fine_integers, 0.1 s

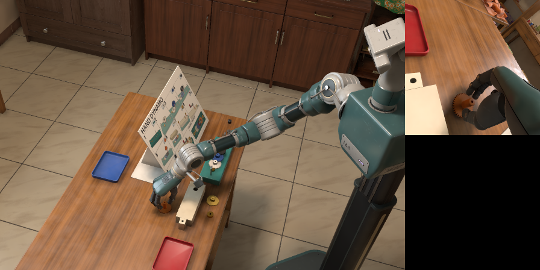R 605 -292 33, 1 -1 -100, 100 6 0, 25, tips 15 27 124, 23 66 125, 6 67 125, -10 40 66, -21 39 60. Base. Camera 983 747 1481, -31 -64 -70, -92 39 6
60460,-29234,3252,21440,22809,-59,2467,1504,2697,12432,2338,6648,12507,614,6680,12527,-993,4000,6610,-2130,3916,5956,0,0,0

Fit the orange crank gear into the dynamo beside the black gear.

60484,-29242,3255,21441,22809,-60,1623,1504,3297,12432,2338,6248,12507,614,6180,12527,-1025,4008,6655,-2060,3920,5995,20,5,-1
